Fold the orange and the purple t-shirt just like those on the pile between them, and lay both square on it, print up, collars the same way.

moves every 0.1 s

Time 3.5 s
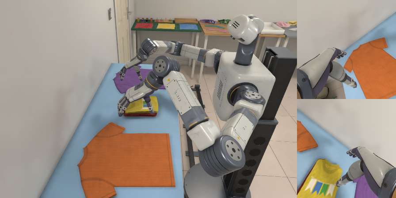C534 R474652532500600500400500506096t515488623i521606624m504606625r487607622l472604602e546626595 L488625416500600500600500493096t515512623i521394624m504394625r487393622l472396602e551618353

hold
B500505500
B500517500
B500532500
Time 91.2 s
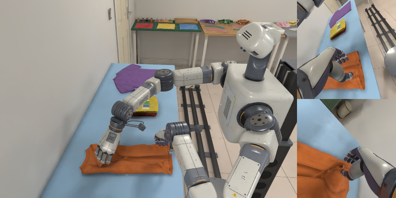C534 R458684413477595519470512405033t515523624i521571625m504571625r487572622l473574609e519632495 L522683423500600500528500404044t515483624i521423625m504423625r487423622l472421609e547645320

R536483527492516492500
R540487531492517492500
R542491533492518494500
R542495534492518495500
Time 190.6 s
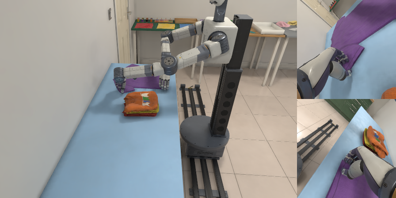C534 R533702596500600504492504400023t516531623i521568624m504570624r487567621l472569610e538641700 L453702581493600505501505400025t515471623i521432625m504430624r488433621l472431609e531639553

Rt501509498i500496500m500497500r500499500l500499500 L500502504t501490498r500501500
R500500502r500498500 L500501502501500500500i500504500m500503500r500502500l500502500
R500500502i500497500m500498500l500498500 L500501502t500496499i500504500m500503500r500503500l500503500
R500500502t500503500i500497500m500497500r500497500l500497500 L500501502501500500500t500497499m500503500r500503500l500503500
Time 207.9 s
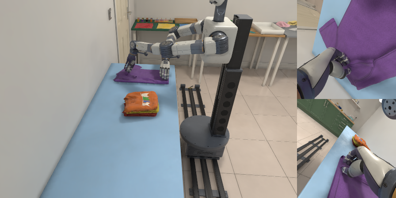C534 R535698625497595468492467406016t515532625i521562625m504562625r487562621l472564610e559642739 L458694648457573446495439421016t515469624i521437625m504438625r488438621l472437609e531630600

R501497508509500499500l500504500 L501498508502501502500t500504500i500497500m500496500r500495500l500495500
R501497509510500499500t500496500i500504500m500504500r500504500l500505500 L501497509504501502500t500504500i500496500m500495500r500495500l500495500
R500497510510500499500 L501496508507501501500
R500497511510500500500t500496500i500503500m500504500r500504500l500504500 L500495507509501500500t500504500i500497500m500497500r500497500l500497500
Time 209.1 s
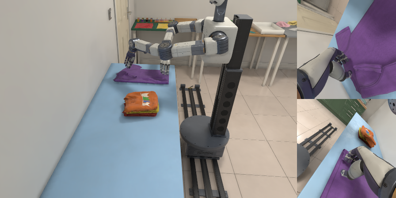C534 R536692636499600495491494401032t515524624i521570625m504570625r487571622l472573610e556631741 L458688653460586468494462408032t514477624i521429625m504430625r488429622l472428609e527629587

R500500500
R500499502 L500500498502500500500
R500497507 L499501495505499499500
R500494513501500500500t500499500 L498502492509499498500
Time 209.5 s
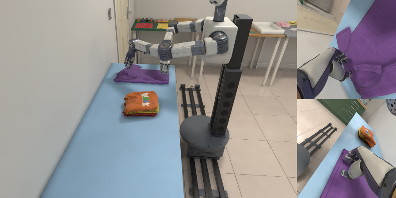C534 R536691637499600494492494401032t515524624i521570625m504570625r487571622l472573610e557631742 L458688653461587470494466406032t514477624i521429625m504430625r488429622l472428609e527630585

R500492518502500500500 L496502490512499498500
R499492522502500499500e511488514 L496503489513499498500
R498492524502500499500e513487516 L497504489514499498500
R498492525502500500500r500501500 L497504490514498497500
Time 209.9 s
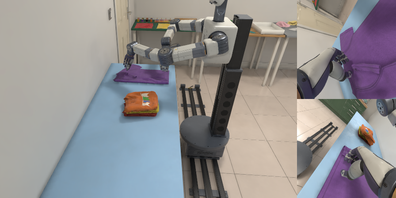C534 R536688646500600497491497400033t515523624i521570625m504570625r487571622l472573610e561627748 L457689649464592486495483402032t514477624i521429625m504430625r488429622l472428609e528635575

R498492524 L497505492514498497500
R497493525502500500500 L498506493514499497500
R496495526 L499506493514499497500
R495496526i500501500m500501500 L498506494515499497500
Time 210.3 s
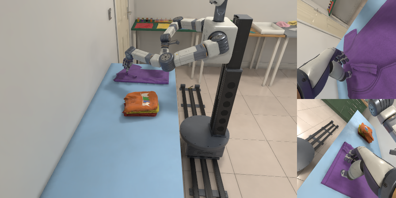C534 R535685656499600499492499400033t515523624i521570625m504570625r487572622l472573610e568624754 L456691647468595504496503400032t514477624i521429625m504430625r488429622l472428609e530642569

R495496526 L498508495515499497500
R494497527 L499509496514498497500
R492498529 L499509496514498497500
R488499531501500500500 L499509497513499498500
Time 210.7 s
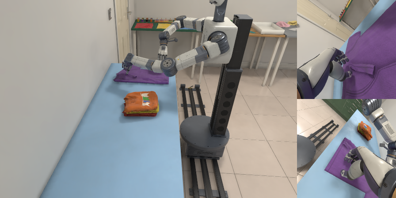C534 R532684667500600499491499400033t515523624i521571625m504571625r487572622l472573610e576622759 L456694646472593523499524403032t514477624i521429625m504430625r488429622l472428609e533649566

R484498533e514495508 L499508498510499498500
R482499534t500499500l500501500e512494507 L501506501507499499500
R479499536500500501500 L503504505504500499500
R477499535 L504503508502500500500
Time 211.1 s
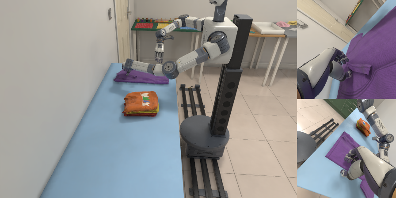C534 R525683681499600500492500400034t515522624i521571625m504571625r487572622l472574610e582621762 L456697646474591533501535406032t514477624i521429625m504430625r488429622l472428609e535654566

R474499534500501501500 L504501509501500500500
R473499530501501501500 L504500508
R474500526501501501500 L504498508e499497500
R475500522 L504496509
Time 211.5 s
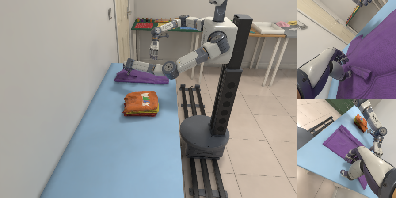C534 R514683694498600500490500400034t514522624i521571625m504571625r487572622l472574610e582621762 L458697650474590534501536407032t514477624i521429625m504430625r488429622l472428609e535654567

R475500518500501501500 L504494508
R476500514500501502500m500501500r500501500 L504493509
R475501512 L504493510499500500500
R475501511 L505495511498500500500
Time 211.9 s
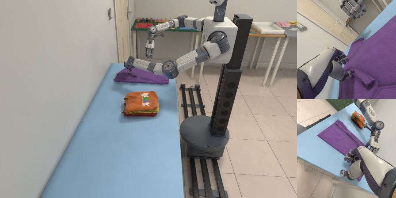C534 R504683701496600500490499401035t514522624i521571625m504572625r487573622l472574610e577622759 L460694654474590534501535406032t514477624i521429625m504430625r488429622l472428609e535653567

R475501510501501501500e484500491 L505497513497500500500
R475502510e485499491 L506499514
R474502509500501501500e485500490 L506500514498500500500
R474503508500501501500 L505501513497500500500
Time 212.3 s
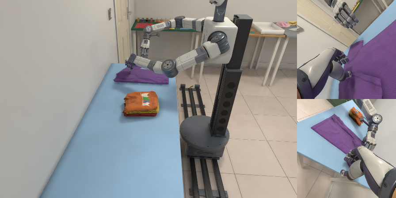C534 R495684704495600500489500401035t514522624i521571625m504572625r487573622l472574610e571623755 L462694658474591531501532405032t514477624i521429625m504430625r488429622l472428609e534652569

R474503507 L505500513497500500500
R475503505500501501500t501499500i500501500l500501500 L506498511498500500500
R478502503500501501500 L506494510498500500500
R483502502 L506489508497500500500
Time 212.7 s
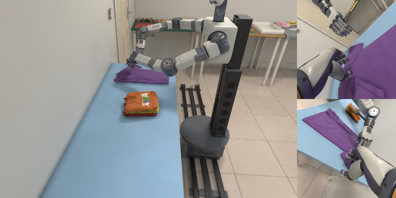C534 R483685707494600500487499401036t515522624i521572625m504572625r487573622l472575610e563624750 L464693663474593527501528404032t514477624i521429625m504430625r488429622l472428609e533650572

R488502501501501501500 L508484505496500500500
R493501501 L507484502496500500500
R497500501 L504491501
R499500500
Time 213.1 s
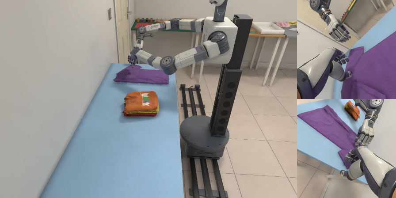C534 R480685708493600501486500401036t515521624i521572625m504572625r487573622l472575610e561625747 L467688665474594523501524403032t514477624i521429625m504430625r488429622l472428609e532647570

hold
hold
R498501499 L507499500500501499500
R496501499 L515497500499501499500e499497490
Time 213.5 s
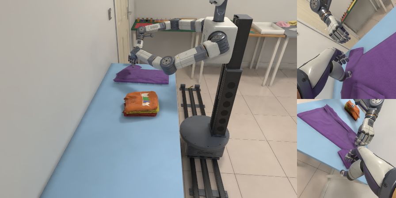C534 R479685708493600501486500401036t515521624i521572625m504572625r487573622l472575610e561625747 L468687665474594523501524403032t514477624i521429625m504430625r488429622l472428609e532647570

R493502498 L523495500498501498500e499495484
R491503497 L528494500497502497500l500499500
R490504496500500499500 L532495500497502496500
R490503496 L532495501497502497500
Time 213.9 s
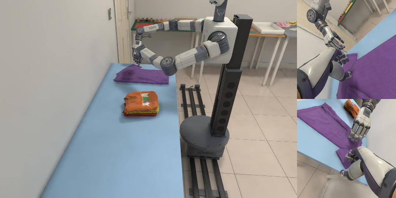C534 R475687706494600501486500401036t515521624i521572625m504572625r487573622l472575610e557626744 L480685665479596519499520402032t514477624i521429625m504430625r488429622l472427609e532645564

R491503497500501500500 L531496501497502497500
R491504497500501500500 L532496502497502496500
R492504497 L532497501496502496500
R492504496 L531499502496501497500m500499500r500499500
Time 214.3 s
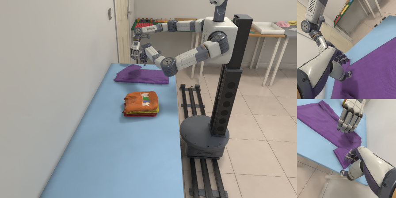C534 R472688705494600501485500401036t515521624i521572625m504572625r487573622l472575610e554627740 L494684665483597515497515401032t514477624i521429625m504430625r488429622l472427609e532645560

R492504497 L531499502497501497500
R493504497 L531500503497502496500e500497496
R494504497500501500500 L532501503497502496500
R494505496 L533502504497501496500
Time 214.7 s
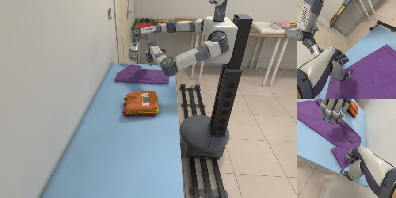C534 R469690704495600501485500401036t515521624i521572625m504572625r487573622l472575610e551628736 L507684666488599511496511401033t514477624i521429625m504429625r488428622l472427609e532644558

R494505497 L532503504497501496500
R494505497 L531503504497502496500t501501500
R494505496500501500500 L531504505497502497500
R495505497 L531505505497501497500
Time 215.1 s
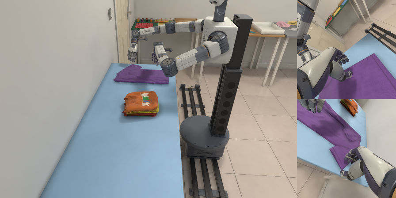C534 R467692702495600501484500401036t515521624i521572625m504572625r487573622l472575610e549629733 L520686667493600507495507400033t515478624i521429625m504429625r488428622l472427609e532645559

R495505496 L530505505497501497500
R495506497 L528506505497501497500
R495506496 L527510505497501497500
R496506496 L525514505497501497500e501505508
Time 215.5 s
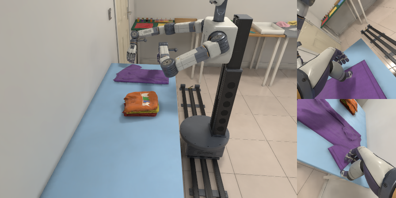C534 R465694701495600501484500401036t515521624i521572625m504572625r487573622l472575610e547630729 L530688669497600503494503400034t515478624i521429625m504429625r488428622l472427609e533648562

R497505497 L521516505498501497500
R498504498500501500500 L517516504498501498500
R498503498 L512514503499501499500
L509510502499501499500
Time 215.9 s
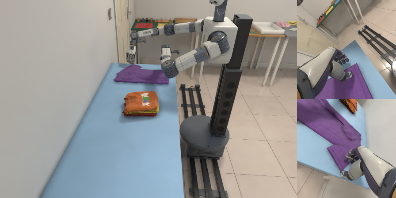C534 R464696700495600501483500401036t515521624i521572625m504572625r487573622l472575610e546631727 L538695671500600500492500400034t515478624i521429625m504429625r488428622l472427609e534650564

R499501499 L504505501
L501502500
hold
L500500500
hold
R500501501 L500501500i500499500l500499500
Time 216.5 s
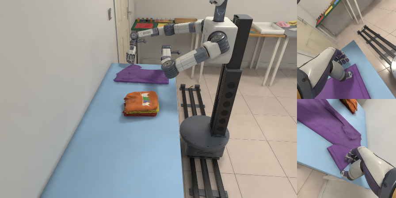C534 R464696700495600501483500401036t515521624i521572625m504572625r487573622l472575610e545632727 L539696671500600500492500400034t515478624i521429625m504429625r488428622l472427609e534651565

R501503501500499500500 L501503498500501500500
R501505501500498500500 L502505497m500499500r500499500
R501506501500497500500 L503507496500501500500
R501507501 L502508497500501500500
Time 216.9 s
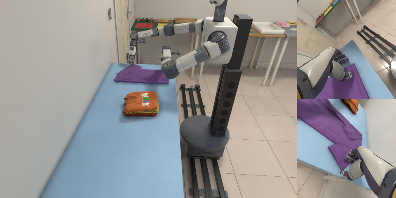C534 R464698700495600501485500401036t515521624i521572625m504572625r487573622l472575610e545632725 L540698670500600500491500400034t515478624i521428625m504428625r488428622l472426609e535652564

R501508501 L502508498
R501508501500499500500 L501507499
R500507500 L500507500
R500505500 L500506500
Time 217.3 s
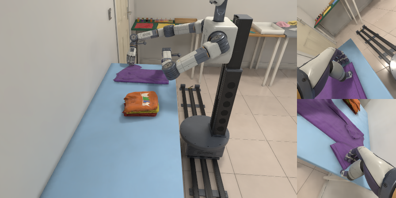C534 R464701700495600500487500401036t515521624i521572625m504572625r487573622l472575610e544634724 L540701669500600500490500400034t515478624i521428625m504428625r488428622l472426609e536654563

R500504499 L500504500
R500503500 L500503500
Lt500501501
hold
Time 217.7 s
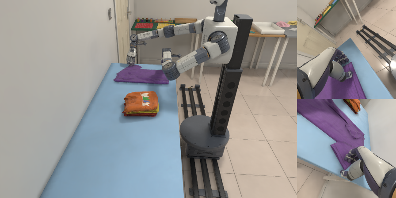C534 R464702700494600500487500401036t515521624i521572625m504572625r487573622l472575610e544635723 L540702669500600500490500400035t515478624i521428625m504428625r488428622l472426609e536654564

hold
R499502499t500501500r500496500l500496500 L500503499t500499500i500501500r500506500l500505500
R499502498t500505499i500499500m500499500r500495500l500495500 L500503498t500494499i500503500m500502500l500506500
R499502497t500504500i500497500m500496500r500497500l500497500 L499503497t500497500m500504500r500503500l500502500
R499502497t500503500i500500501m500499500r500497500l500497500 L499503496t500496500m500501500r500502500l501502500
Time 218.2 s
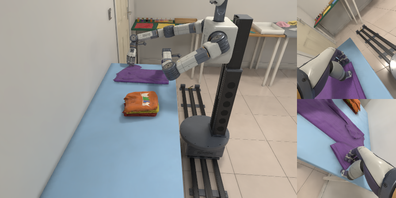C534 R464702699494600500487500401030t515525624i521569625m504570625r487569622l472571610e544635723 L540702669500600500490500400030t515475624i521431625m504430625r488433622l472431609e536654563

R499502498t500502501i500498501m500496500 Li500503500m500504500r500501500l501500500
R499502498t500501500i500501501m500499500r500496500l500496499 L499503497t500498500m500501500r500504500l500504500
R499502498t500507499i500498500m500497500r500496500l500496499 Lt500497500i500504500m500504500r500502500l500502500
R499502498t499505500i500496500m500495500l500497500 L499502497m500501500r500504500l500504500
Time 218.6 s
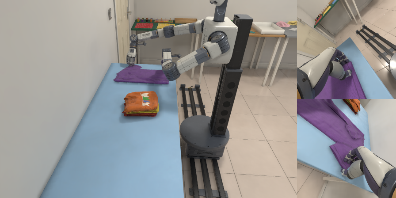C534 R464702699494600500487499401026t516526624i521566625m504568625r487565622l472567609e544635722 L540702668500600500490500400024t515472624i521433625m504432625r488435622l472433609e536654562

R499502498 L499502497t501492498i500505498m500502499l500503500
R500502498t500501500i500499500m500499500r500497500l500497500 L499503497t501487497i500507498m500504499r500503500l500504500
R500502498t501508497i500497499m500498499r500495500l500496500 L500502498t501488497r500502500
R500502498t501514496i500494499m500497499l500496500 L500501498
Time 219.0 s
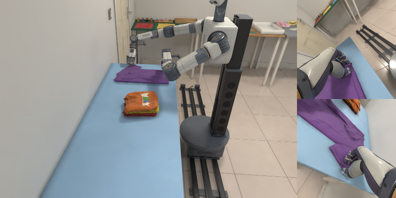C534 R464702697494600500487500401015t515533624i521561624m504563625r487561622l472563609e544635722 L540702667500600500490500400007t516461622i521441624m504437624r488439622l472437609e536654561

R499502498 L500501498t500495499i500503500m500502500r500502500l500502500
L500501498i500503499r500502500l500502500
R500501499t500504499i500497499m500498500r500499500l500498500e500497501 L500501498t500497499i500504499m500503500r500503500l500502500
R500501499m500498500r500498500e499498501 L499501498t501496499i500504499l500502500
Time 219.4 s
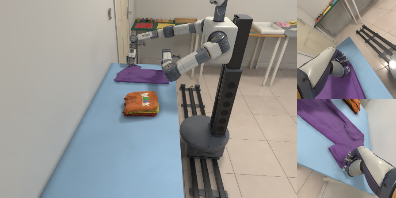C534 R464702697494600500487500401002t516542621i521557624m504560624r487558622l472560609e544634722 L540702666500600500490500400003t516458621i521442624m504439624r488441622l472440609e536654560

Rt501505499i499497499m500498500e499498500 Lr500502500l500502500
Ri499496499r500498500l501499500 Li500505499m501502500
Rm500499500l501499500 Lt501496499r500502500l500502500
Rt501505498i500495499m500498500l500498500 L500501500
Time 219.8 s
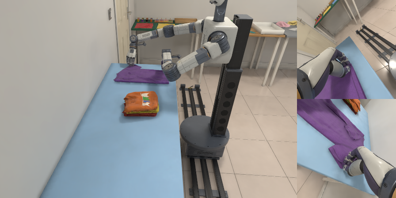C534 R464702696495600500487500401000t516543622i520558624m504558624r487556622l473558609e544634722 L540702666500600500490500400001t516458622i521442624m504441625r488444622l472442609e536654560

Rt501506498r500499500 Lt500495498m500502499
Ri500495499 Li499506498r500501500l500501500
Ri500494499m500499500r500498500l500499500
R500502500t501507498
Ri500494498m500499499l500499500
Rt501509497m500498500r500499500l500498500
R500501500
R500499500501500500500 L500500500
R500496500i499493498r500499500 L499498499501500500500
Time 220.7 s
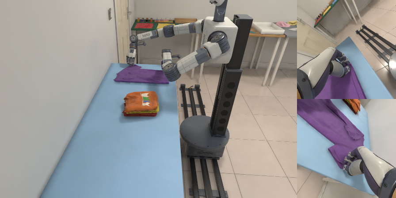C534 R464702696494600501487500401000t516543622i521557625m504555624r487553622l472555609e544634722 L540702666500600500490500400001t515458621i520443624m504441624r488445622l472443609e536654560

R500493499502500501500 L499497499
R500489497502500501500m500499499 L500496499502500500500
R500487496502500501500t501509497r500499500l500499500 L500495499502500500500
R499485495503500501500 L500494498502500500500
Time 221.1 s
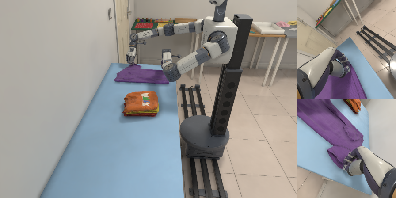C534 R464698695493600503487503401000t515543623i521557625m504555624r487552622l472554609e545631725 L540701665500600502490502401001t515458621i520443624m504441624r488445622l472443609e537654558

R499485494503500502500m500499500 L500494498502500500500
R499485492503499502500 L500494497502500500500
R500486491503499502500 L500494496502500499500
R500489491i500492498 L500495496502500499500
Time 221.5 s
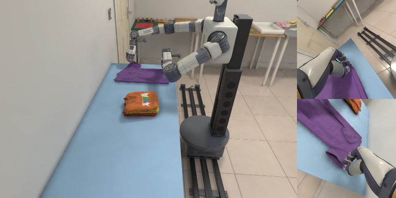C534 R463692693491599508488507401000t515543623i521557625m504555624r487552622l472554609e545628728 L540698664500600505490505401001t515458621i520443624m504441624r488445622l472443609e537653556

hold
R499498499i500492497m500498499 L500500500
Rt501510497i499492497r500499500l501499500
hold
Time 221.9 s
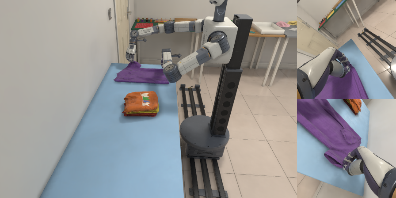C534 R463690692490599508488507401000t515543623i521557626m504554624r487551622l472553609e545627728 L540698664501600506490506401001t515458621i520443624m504441624r488445622l472443609e537653555

hold
Ri500491497
Rm500498500
Rt501510496
Ri499490497r500499500l500499500
Rm500498499
R500499498501500500500 L500499499
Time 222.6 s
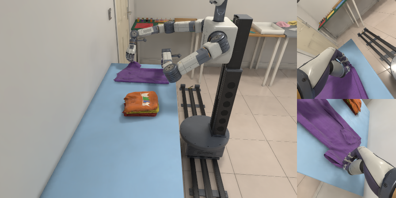C534 R463690691490599508488507401000t515543623i521557626m504553624r487550622l473552609e545627728 L540698664501600506490506401001t515458621i520443624m504441624r488445622l472443609e537653555

R500494494502500501500m500498499 L500498497501500500500
R499489489503500501500 L499496496502500500500
R499487486503500501500e498487499 L499495494503500500500
R499488484503500501500 L499495494
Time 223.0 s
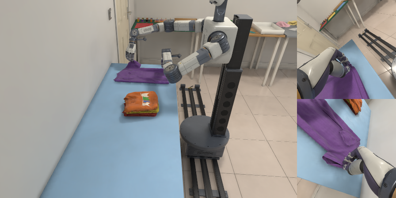C534 R463686687489599512487511401000t515543623i521557626m504553624r487550622l473552609e544624728 L539696662501600509490509401001t515458621i520443624m504441624r488445622l472443609e538653553

R499488483503500502500 L500495493502500500500
R499489483503499502500 L500495494502500500500
R498491482503499502500 L499496493502500500500
R498491481 L499496493502500499500
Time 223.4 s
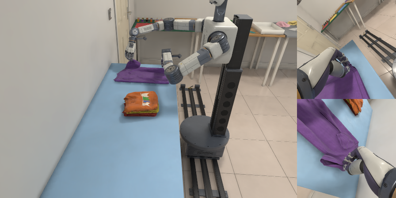C534 R462682680486598516488515402000t515543623i521557626m504553624r487550622l473552609e543620726 L539694659501599512490512401001t515458621i520443624m504441624r488445622l472443609e538653549

R498492480503500501500 L499497492502500499500
R498493480503500501500 L499498492502500500500
R499494478503499502500 L500498492503500500500
R499494479503499502500 L500497492
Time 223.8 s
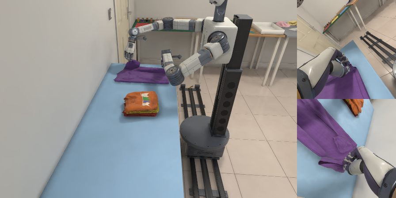C534 R461679673485597520488518402000t515543623i521557626m504553624r487550622l473552609e541618722 L539693656501599515490515402001t515458621i520443624m504441624r488445622l472443609e540653544

R498495479503499502500 L499498492502500500500
R498497478503499501500e492492484 L498498492502500500500
R498499478503499501500 L499499491502500500500e504497489
R498498478503500502500 L500499491502500499500e504496489
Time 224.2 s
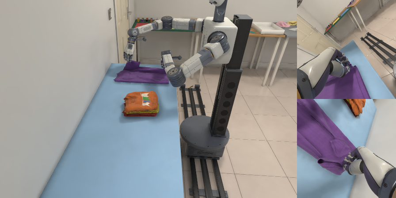C534 R460678663482595524489523403000t515543623i521557626m504553624r487550622l473552609e538615716 L538692653502598518490518402001t515458621i520443624m504441624r488445622l472443609e542652540

R498499479503500502500 L500500492502500499500
R498501480503499502500 L500501492503500500500
R498502479502499502500 L499500492
R498503479503499502500 L499501492502500500500
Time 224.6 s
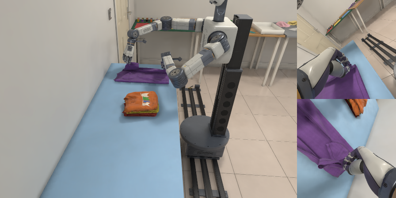C534 R459678654479594528489526404000t515543623i521557626m504553624r487550622l473552609e536614710 L538692649502598521490521403001t515458621i520443624m504441624r488445622l472443609e544652535

R499504480503499501500 L499501493502500500500
R499505481503499501500 L499502493502500499500
R499506482503500502500 L499502492502500499500
R498506485 L499502494502500500500
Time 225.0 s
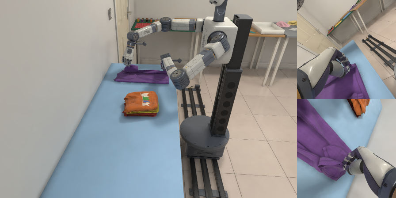C534 R459680647477592532489530405000t515543623i521557626m504553624r487550622l473552609e534615702 L538693647503597524491524403001t515458621i520443624m504441624r488445622l472443609e546652532

R499504491501500501500 L500501497
L500501499
hold
hold
